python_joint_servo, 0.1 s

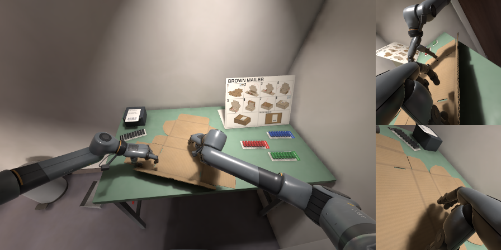R joints 31 37 -57 101 22 -56 42, 573 -49 34, 2 1 -100, 90 43 2, 96, tips 17 -12 122, 29 106 123, 6 107 125, -18 107 121. L joints 34 68 -66 86 -41 44 82, 495 182 42, 3 -24 -97, -17 96 -24, 36, tips 17 -11 113, 27 -82 114, 6 -44 75, -13 -40 67. Torso joints 716. Base. Head -1 45. Camera 133 -1 654, 71 -1 -70, -1 -100 0
right.servo_j([0.545, 0.650, -0.993, 1.763, 0.377, -0.972, 0.734])
right.gripper.move(0.096)
right.move_thumb(0.017, -0.012, 0.122)
right.move_index(0.029, 0.106, 0.123)
right.move_middle(0.006, 0.107, 0.125)
right.move_ring(-0.018, 0.107, 0.121)
left.servo_j([0.589, 1.184, -1.150, 1.493, -0.711, 0.767, 1.434])
left.gripper.move(0.036)
left.move_thumb(0.017, -0.011, 0.113)
left.move_index(0.027, -0.082, 0.114)
left.move_middle(0.006, -0.044, 0.075)
left.move_ring(-0.013, -0.040, 0.067)
torso.move(0.716)
base.move(0.000, 0.000, 0.000)
head.move(-0.011, 0.780)

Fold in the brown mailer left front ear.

right.servo_j([0.542, 0.654, -0.992, 1.764, 0.379, -0.970, 0.732])
right.move_thumb(0.017, -0.013, 0.122)
right.move_index(0.029, 0.106, 0.124)
left.servo_j([0.558, 1.214, -1.141, 1.541, -0.713, 0.741, 1.429])
left.move_thumb(0.018, -0.011, 0.113)
